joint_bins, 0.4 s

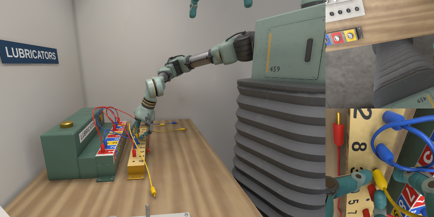R joints 66 64 -88 112 77 -94 123, 478 -415 72, 28 -28 -92, 71 -58 40, 29, tips 0 -20 147, 22 16 149, -18 11 147. L joints 129 9 -84 85 -98 129 -53, 382 -22 519, 0 0 -100, 0 -100 0, 142, tips 0 82 147, 71 -41 147, -71 -41 147. Torso joints 478. Base. Camera 688 376 384, -39 -89 -23, -91 40 -3

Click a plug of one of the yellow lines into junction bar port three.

141 123 136 73 216 123 65 45 128 128 128 126 125 127 128 127 128 128 128 128 128 128 128 128 255 128 128 128 128 128 128 128 128 128 128 128 128 128
